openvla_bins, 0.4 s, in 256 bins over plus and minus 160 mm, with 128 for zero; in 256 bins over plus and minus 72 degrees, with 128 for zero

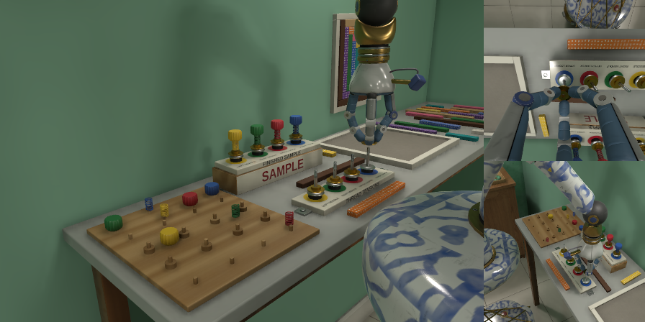R 262 -51 827, 5 95 32, -97 12 -21, 16, tips 0 -15 146, 14 8 146, -15 8 147. Base. Camera 314, -4 -95 -32

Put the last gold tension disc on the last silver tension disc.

127 132 129 128 128 128 2 128 128 128 128 128 128 128 128 128 128 128 128
